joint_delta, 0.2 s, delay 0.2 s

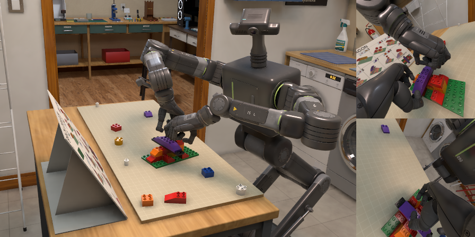R joints 119 13 -104 82 -53 100 47, 461 -41 93, 23 7 -97, -92 -32 -24, 19, tips 14 22 108, 17 68 107, 6 43 74, -10 40 66, -21 39 59. L joints 106 51 -92 124 71 -43 46, 467 49 94, 4 -30 -95, -75 63 -23, 17, tips 18 -26 107, 16 -73 110, 6 -43 74, -10 -40 66, -21 -39 60. Torso joints 179. Base. Camera 1183 1042 642, -55 -76 -35, -82 57 4

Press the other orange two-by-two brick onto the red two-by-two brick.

R555560419526469555224496t503505498i500500500m500500500r500500500l500500500 L532491485346613457352497t500500500i501504498m499500500r500500499l500500500 T499 B500500500
